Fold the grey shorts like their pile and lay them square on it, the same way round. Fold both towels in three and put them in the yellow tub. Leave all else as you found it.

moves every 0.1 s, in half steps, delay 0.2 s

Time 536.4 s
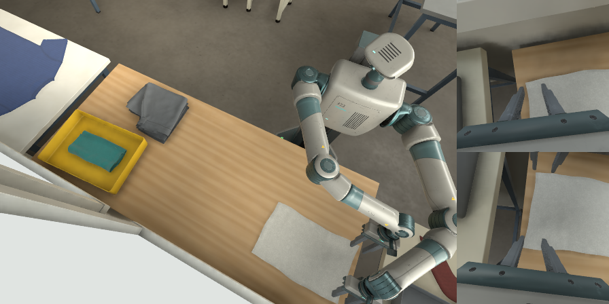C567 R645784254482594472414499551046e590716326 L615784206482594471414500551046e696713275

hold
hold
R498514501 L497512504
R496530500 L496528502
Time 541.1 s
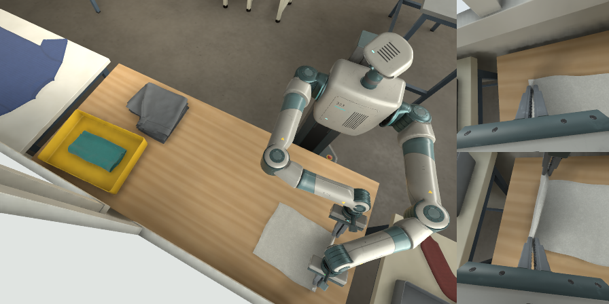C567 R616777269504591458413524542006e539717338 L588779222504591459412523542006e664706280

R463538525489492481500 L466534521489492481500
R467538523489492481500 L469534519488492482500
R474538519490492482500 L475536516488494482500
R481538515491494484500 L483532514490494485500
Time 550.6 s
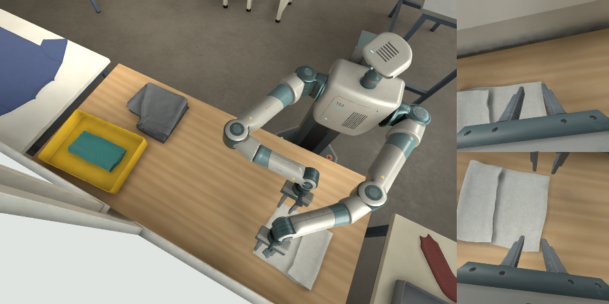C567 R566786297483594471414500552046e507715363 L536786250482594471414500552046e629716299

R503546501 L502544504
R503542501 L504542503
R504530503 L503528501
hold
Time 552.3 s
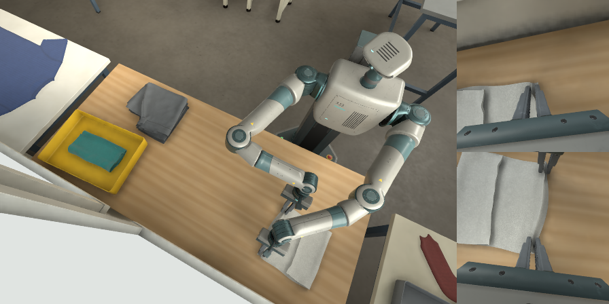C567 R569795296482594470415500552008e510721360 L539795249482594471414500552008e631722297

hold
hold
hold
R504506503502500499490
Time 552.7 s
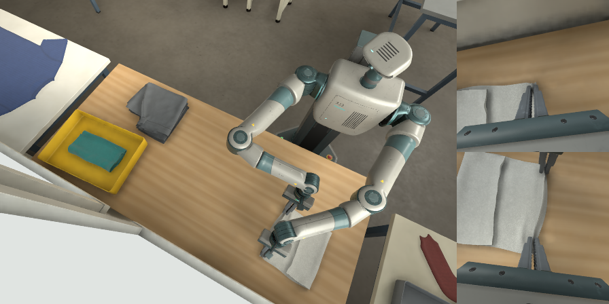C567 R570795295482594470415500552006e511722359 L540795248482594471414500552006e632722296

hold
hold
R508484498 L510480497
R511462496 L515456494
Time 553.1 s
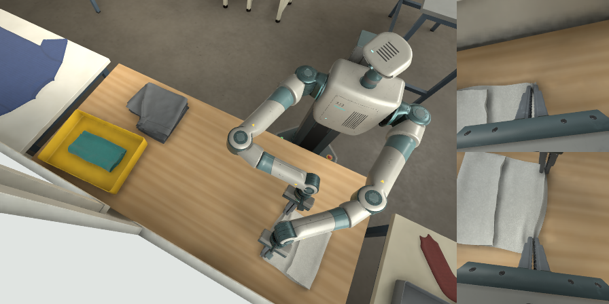C567 R571795295482594471415500552005e511722359 L540795248482594471414500552006e632722296

R515442494 L519434492500500500490e514462488
R519432494 L521426493e518458490
R526436490500500504500 L526432490501502502500e526464486
R534446484503502505500 L535444485503502505500e539472476
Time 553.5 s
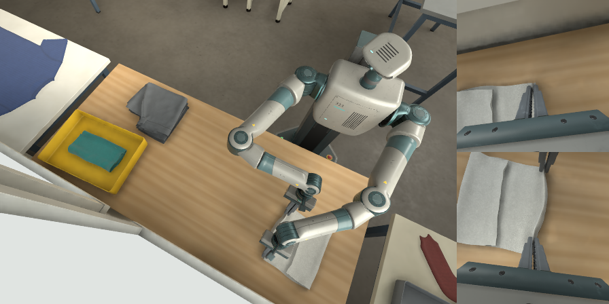C567 R572788293483594471415500552004e512717357 L543787246482594471414500552004e635716294

R540454478504502507500 L542450477504502507500
R542458477505504509500 L547454477505502509500
R540466478505504509500 L545462478505504509500
R539476479503504510500e559478458 L544474481505504509500
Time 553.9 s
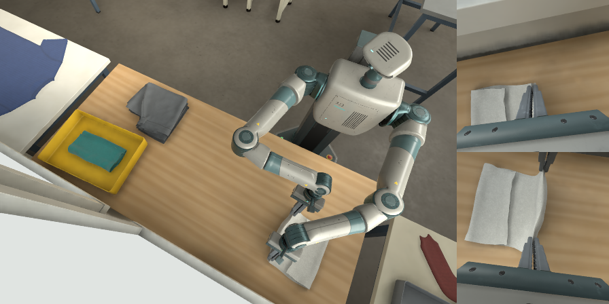C567 R578779290479594473415496553004e520711351 L548778243479594472415496553004e644711289

R538486482505504509500e559484461 L541484480507504508500
R539488479505504509500e560486463 L540488478508504510500
R540488481506504511500e562488464 L541490480508504510500
R540490481506504511500 L543490479506504511500
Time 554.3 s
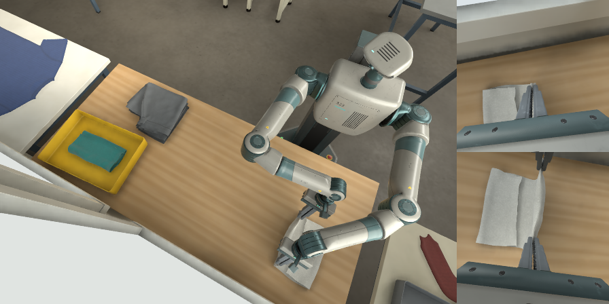C567 R585776286474594477417490555004e529707344 L555775239474594476417490554004e654710284

R543496479505504513500 L545494478507506512500
R547504477509506516500 L550504475509506516500
R549510473510506518500 L553512471510508518500
R551516472511506519500 L554518470511508519500
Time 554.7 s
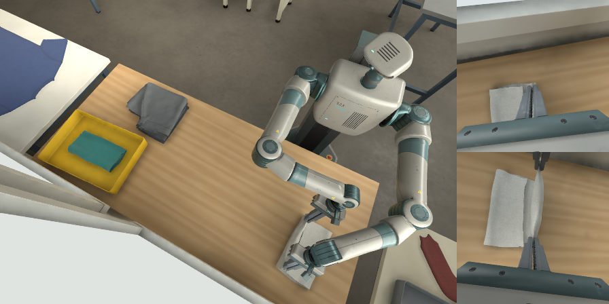C567 R592775282466592481420482557004e541706337 L563774234467592481419483556004e664712280

R546524475509508520500e604502466 L551526472511508519500
R541532480509508520500e609498470 L545534478511508519500
R537538480509508520500e607506476 L541540480511508521500
R535540481510508518500e607522478 L538542482511508519500
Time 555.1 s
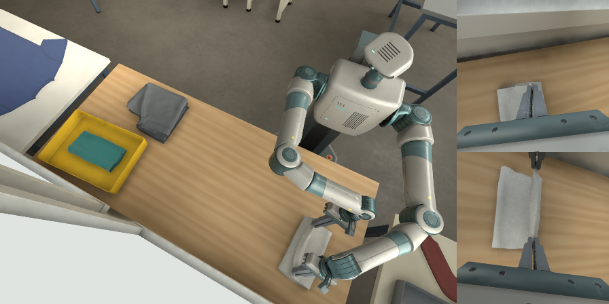C567 R599779277457589488424471558004e560706331 L571778229457590488424472558004e676719277

R530538484509506516500 L533540485510508518500
R524534489508506514500 L526538488509506516500
R517532493508504514500 L520538491508506514500
R515530494505504513500 L517534493507504512500e509536504
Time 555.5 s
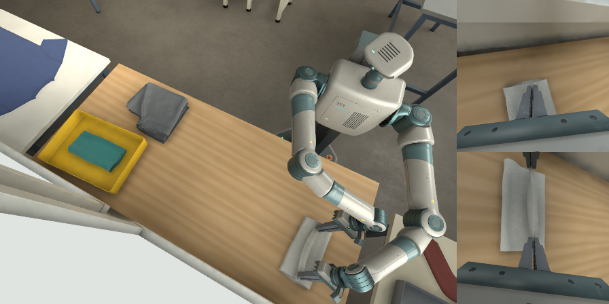C567 R605786274447585496430460559004e576710327 L577785226448585496430460559004e684728276

R510520497 L511524496
R504510500500502504500
hold
hold
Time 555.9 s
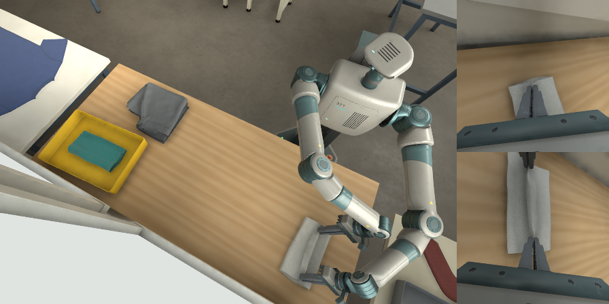C567 R607791272442581500435453559004e584714326 L580791224442581500434453559004e686733277

hold
hold
hold
L499498503
R497500504 L497498504
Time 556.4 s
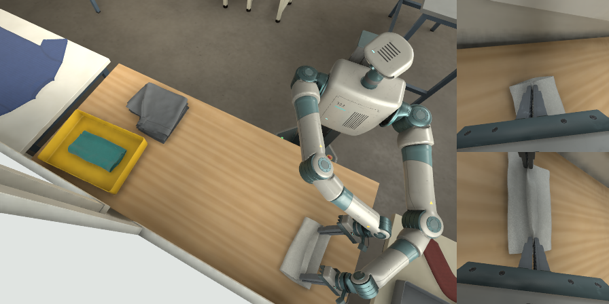C567 R607791272442581500435453560004e584715326 L580791224442582500434453559004e686733277

hold
hold
hold
R497498504500500500521 L499496503500502500522
R497496504
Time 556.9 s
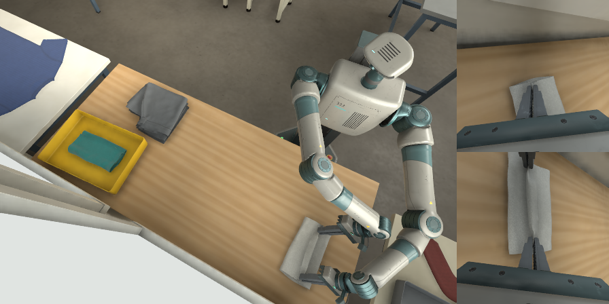C567 R607791272442581500435453560004e584715326 L580791224442582500434453559004e686733277

hold
R499496503 L499496503500500500497
L499496503498500501490
hold
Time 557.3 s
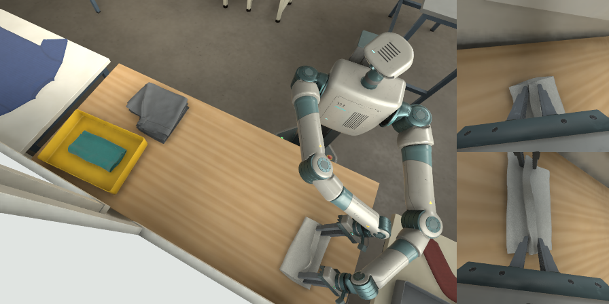C567 R607791272442581500435453560025e583715326 L580791224442582501435453560016e685733277

L499496503500500500510
hold
hold
hold
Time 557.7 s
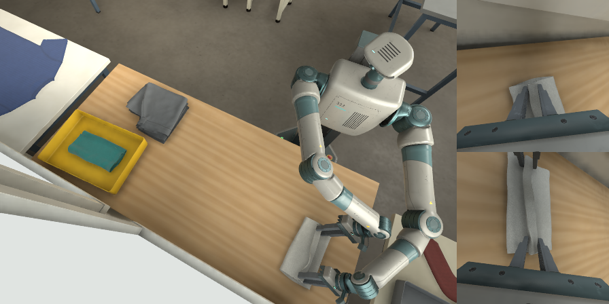C567 R607791272442581500435453560025e584715326 L580791224442582501435453560026e686733277

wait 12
R513482495498498496507 L513482495496498497506
R527466487496498493513 L526466488494496494512
R538452482494496489500 L538452482492496490500
R536450483494496489500 L537450484493496488500
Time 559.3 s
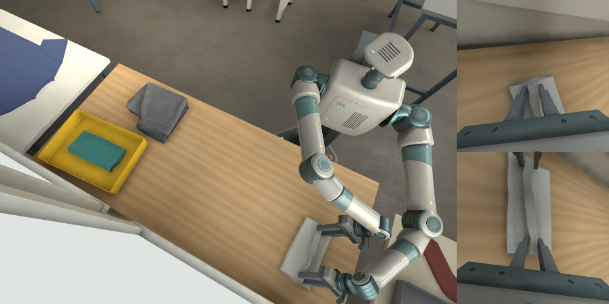C567 R609789271443582499434455560038e584713326 L581789223443582499434455560038e687731276

R517458493493494483500 L519458497493494483500
R496466505492492477500 L494466510492492477500
R478472514489492472500e392472511 L477472521491492471500
R472474520490492469500e388472516 L469472526490492469500
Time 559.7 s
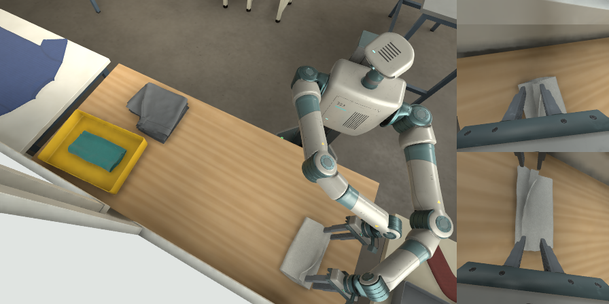C567 R613781269453588493427465559038e581709327 L585781221452588493427465559038e687724275

R472472520490492469500e390480519 L473472526490492469500e429446507
R475474521492492468509 L474474528490492469509
R463484525494494469500 L463484532493492470500
R450498530496494468514 L446496539496492468509
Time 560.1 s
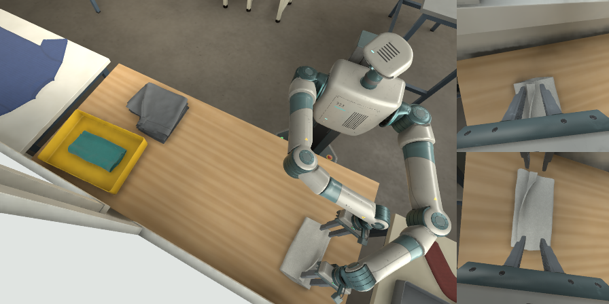C567 R608777272470594485419483557047e561704330 L580777226469594485420483557047e677715277

R439506534499494469500 L433506544498494467500
R439508534502494470500 L432508542499494469500
R456504524502496478500 L454504532499496478500
R478502514 L478500519
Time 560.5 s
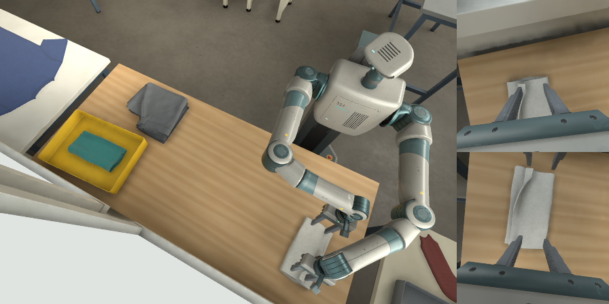C567 R598778278488598483416499554056e540707338 L569778232488598483416499554057e656711283

hold
hold
hold
R499526503 L499524503
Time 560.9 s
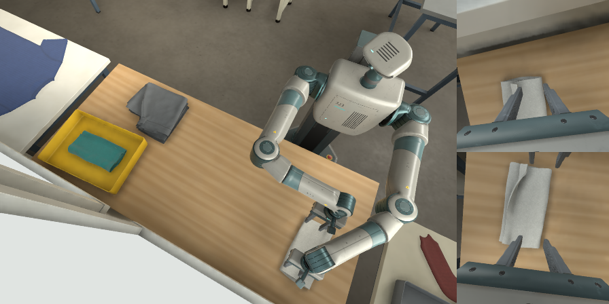C567 R597778278491598483415501553056e535709341 L568778233491598483415501553057e649711286

R497552504e501528497 L499552503
R500576504 L500576504
R501576502 L501576502
R502560504 L500560504
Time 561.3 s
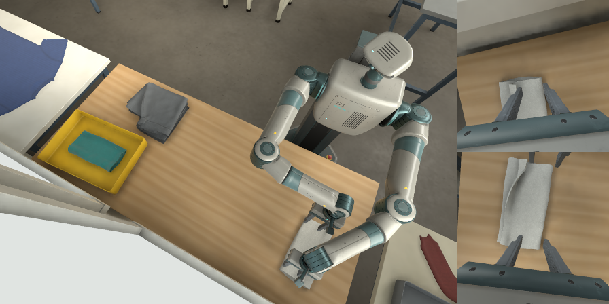C567 R596787279491598484415501553056e535713340 L567787233491598483415502553057e649715286

R501540502 L502538504
R499524503 L502524504
R499520503 L502518504
L502514504
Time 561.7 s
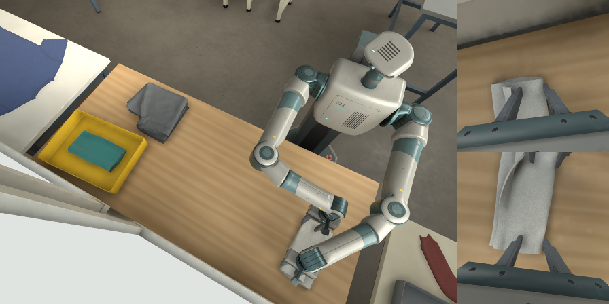C567 R597794279491598484415501553056e535718340 L567794234491598483415502553057e648720286

hold
hold
R499508503500500500490 L501504502501500502490
hold
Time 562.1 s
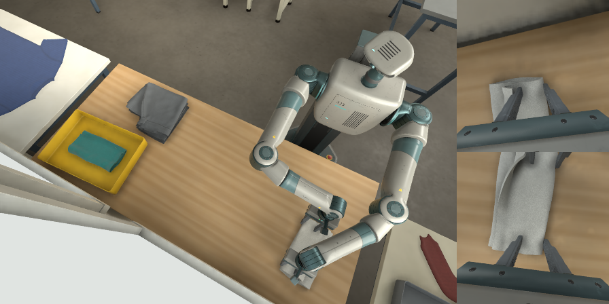C567 R597795279491598483415502553057e535719340 L567795234491598482415502553057e648721286

hold
hold
R499506503504500503490 L501504502502500499490
hold
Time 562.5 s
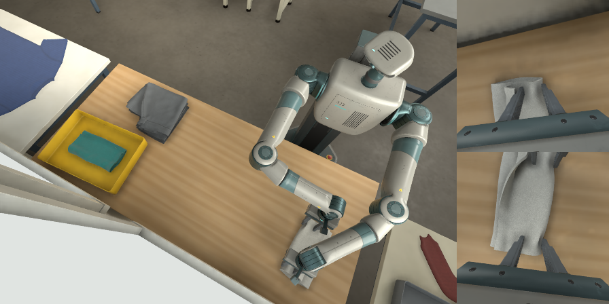C567 R597795279492598482415503553047e534719341 L567795234491598483415502553047e648721286

hold
R499508503501500502500
hold
R499508503501500502490 L501504502501500502490
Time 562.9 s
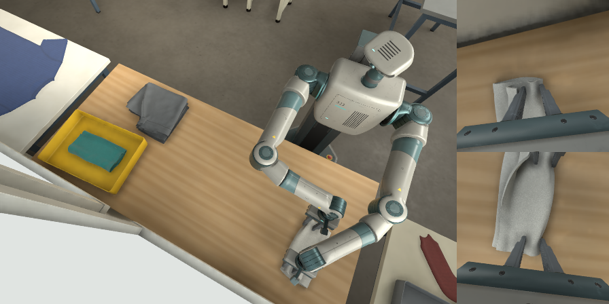C567 R597795279492598483415502553037e535719341 L568795234492598483416502553037e647721287

hold
hold
hold
R497506504501500502490 L499504503501500502490
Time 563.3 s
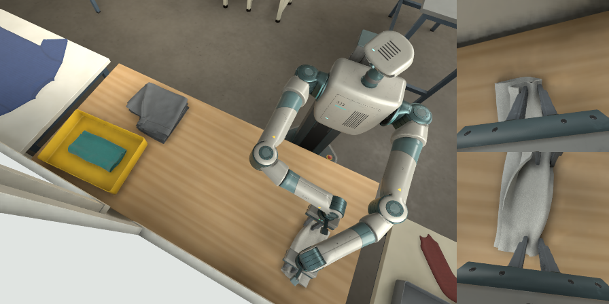C567 R597795279492598483415502553028e535719341 L568795233491598483416502553027e647721287

hold
hold
hold
R497508504503500501490 L502504504500500500491
hold
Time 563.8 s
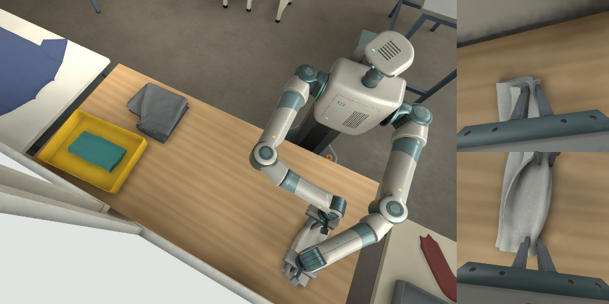C567 R597794279491598482415502553020e534719341 L567795233491598483415501553019e648721287

L501504502
hold
R499508503501500502493 L501504502500498500493
L501504502500498500493
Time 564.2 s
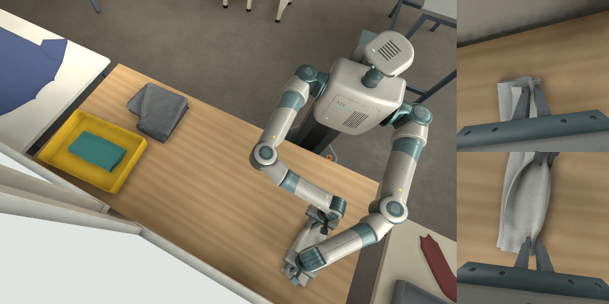C567 R597794279492598483415502553014e534719341 L568795234491598483416502554014e648721287

R499508503501500502494 L501504502501500502494
R499508503503500501494 L501504502501500502494
R499508503503500501494 L501504502501500502494
hold
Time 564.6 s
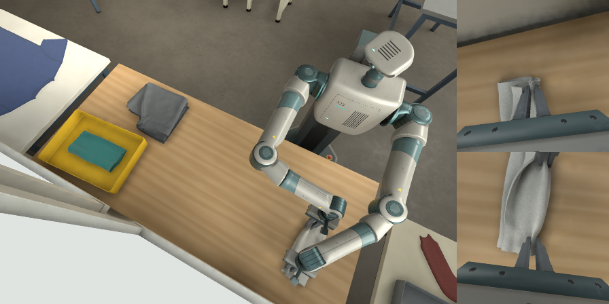C567 R597794278491598482415502553013e535719340 L568795234491598483415502553011e648721287

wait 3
R500498504 L503494501
R502490504 L503486501
R504482503 L504478500
R507476501 L506472499
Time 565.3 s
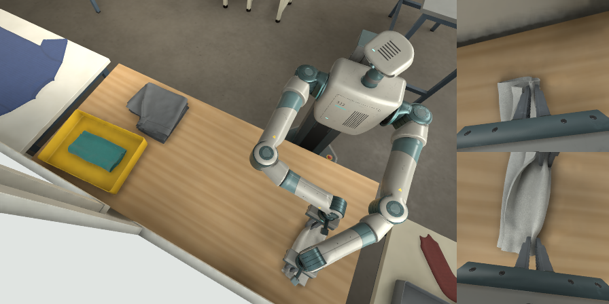C567 R597794278491598483415501553012e535719340 L568794234491598483415501553011e648721286

R507470501 L507468501
R508468498 L509468500
R511462496 L512462498
R514454492 L517454493
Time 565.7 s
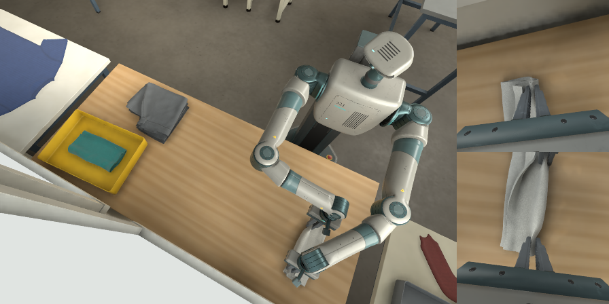C567 R598790278491598483415501553012e536716340 L569790233491598483415501553011e650718286

R518448490 L520446491
R519444489 L520444491
R522444490 L520444491
R520444491 L520444491
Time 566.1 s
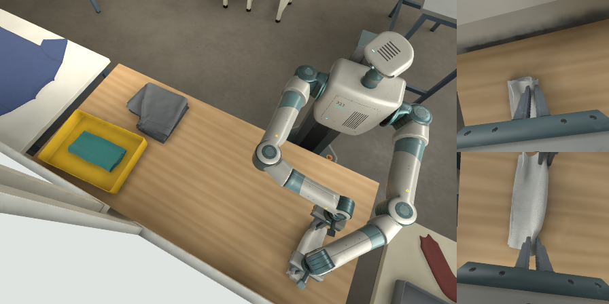C567 R600783277491598484415501553012e538712338 L571783231491598483415501553011e652714284

R509444495500496500500e511464499 L519444492500496500500
R499442503500490500500e497466504 L517442493500490500500e498468505
R489440506498486501500e489468508 L513440495500486500500
R487440509499484498500e482470512 L514438497499484498500
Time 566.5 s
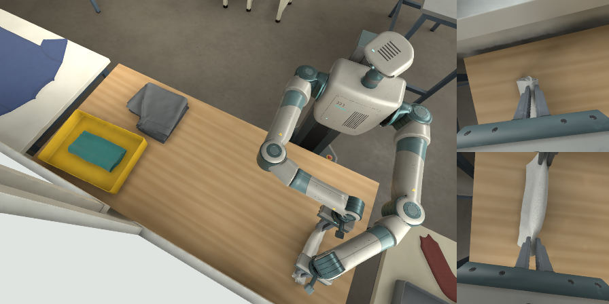C567 R602772275491598483414501551012e541706338 L574772229491598483414501551011e654709284

R487440509500484500500e485474510 L514440497499484498500
R485442510500482500500e483476511 L514444497500482500500
R477452512500476500500e475482516 L516452500500476500500
R465464515500470500500 L518462508500470500500
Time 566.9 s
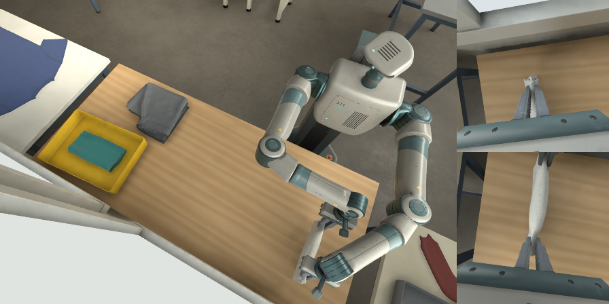C567 R600764276493598482410501544012e538700340 L576763228493598482410502544011e654702284

R455470518500466500500 L518470513500464500500
R451474520502464499500 L517472514500462500500
R451474520500462500500 L517474514500462500500
R453476519500462500500 L519476515500464500500
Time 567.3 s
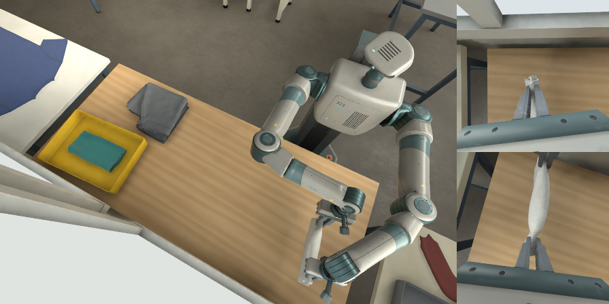C567 R593757279496598481403501526012e530698345 L579756229496598481403501525011e656699284

R453474519500462500500 L519474515500464500500
R453474519500464500500 L519474515500464500500
R451474520501464502500 L519472515500464500500
R451474520501464502500 L519474515500462500500
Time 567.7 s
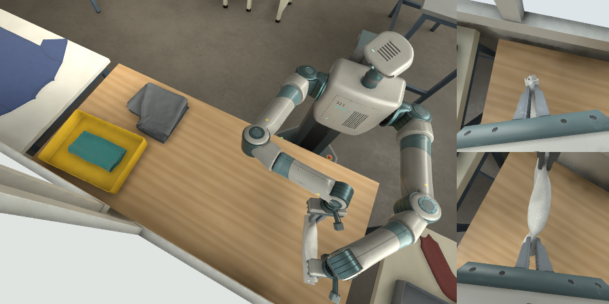C567 R586753281500598481400502507012e522698351 L582753231500598481400501507011e657696284

R453474519500464500500 L519474515500462500500
R452476517500462500500 L519476515500462500500e492482507
R451480511500462500500 L515480524500462500500
R452486504500460500500e474504523 L511484533500462500500
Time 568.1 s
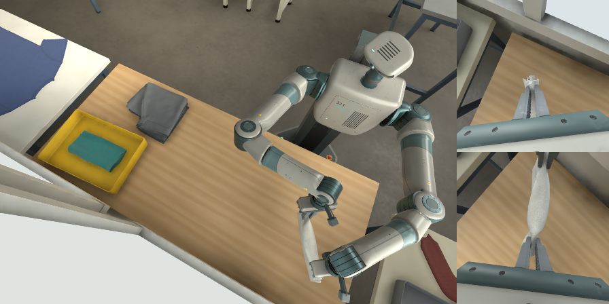C567 R578749285504598481401501486012e515698357 L585749233504598481401501485011e658694285

R451490497500460500500 L508490539500460500500
R451494495500460500500 L507494542502460499500
R451494495500460500500 L505494543502458499500
R451494495498460501500 L504494545502460499500
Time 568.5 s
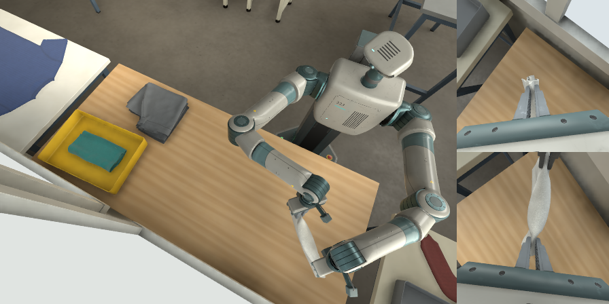C567 R568747285509598483408502461012e510699361 L587747238509598483408501460010e659691285

R451492495498458501500 L505492543500460500500
R451492495498458501500 L505492543500460500500
R451492495498458501500 L507492542500458500500
R450492496499460503500 L507492542500458500500
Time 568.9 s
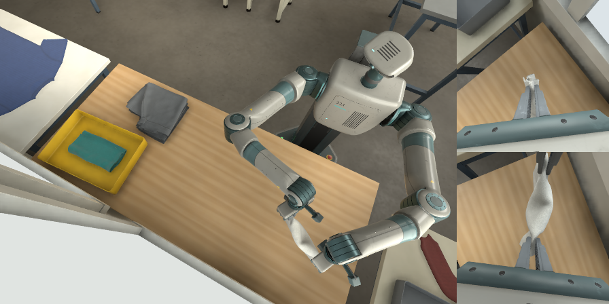C567 R560746284512598485418502442012e508701364 L587746245512598485418501442010e658691285

R450492496500460500500 L505492543500458500500
R450492496500460500500 L506492545500460500500e496492505
R451492495500460500500 L506492545501460502500e498482505
R451494495499458503500 L505492543501460502500e498474508
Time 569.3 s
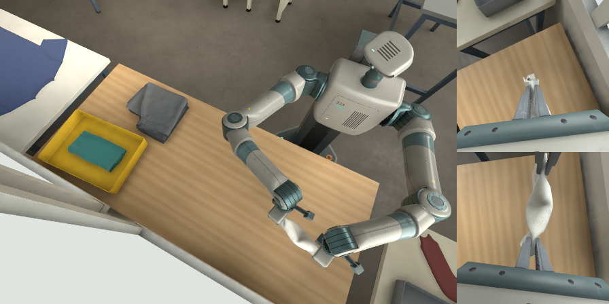C567 R551745283515598489434502425012e506702365 L588745252516598488435501424010e659690285

R452492496499458503500 L505492543503458501500e496478509
R454494495499460503500 L506492540502462499500e491480509
R467494498500472500500 L505496529502472499500e495488507
hold
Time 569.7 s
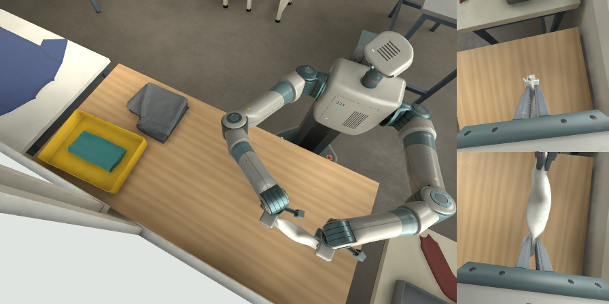C567 R543744282518598493454501411011e506702365 L589744259517598492454501411010e659685286

hold
L504498503
hold
hold
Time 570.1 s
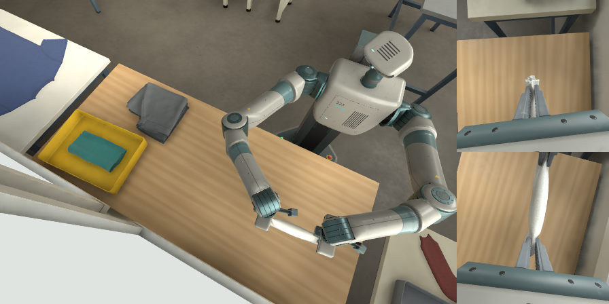C567 R539744282518598494462502407011e507702365 L589744261518598494462502407010e659684287

hold
R504496503
L505498502
hold
hold
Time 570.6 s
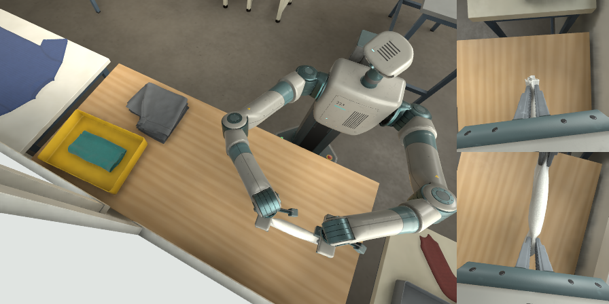C567 R539744282518598494462502407011e507702365 L589744261518598494462502407010e659684287

hold
hold
B500499500
B500496500
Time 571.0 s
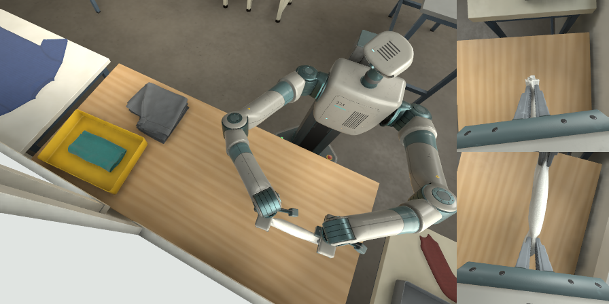C567 R539744282518598494462502407011e507702365 L589743261518598494462502407010e659684287

B500491500
B501485500
R499498503 B501480499
B501475499
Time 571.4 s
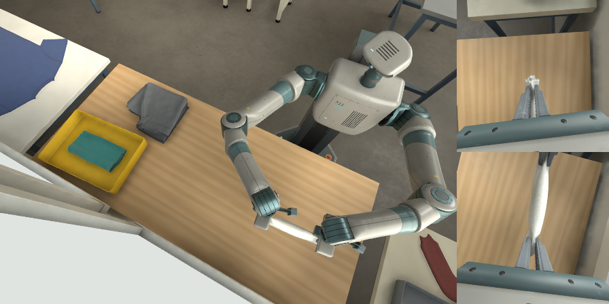C567 R536743284518598494462502407011e504702366 L586743263518598495462502407010e657684288

B500470499
B501465499
B501461499
L499498503 B501456499
